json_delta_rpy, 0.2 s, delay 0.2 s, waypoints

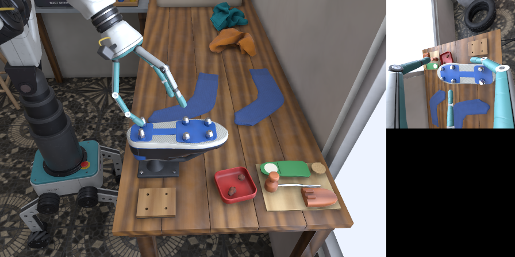R 434 -469 261, 44 -35 -83, -53 64 -56, 119, tips 0 -66 200, 57 33 200, -57 33 200. Base. Camera 384 -1011 710, 16 70 -70, 98 -21 1

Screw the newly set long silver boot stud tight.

{"arm": {"position": {"x": 10.6, "y": -2.1, "z": 7.7}, "rotation": {"roll": -8.0, "pitch": -0.3, "yaw": 8.1}, "thumb": {"thumb_x": 0.0, "thumb_y": -0.3, "thumb_z": 0.0}, "index": {"index_x": 0.5, "index_y": 0.2, "index_z": 0.0}, "middle": {"middle_x": -0.5, "middle_y": 0.2, "middle_z": 0.0}}, "base": {"forward": 0.0, "left": 0.4, "turn_left": 0.0}}
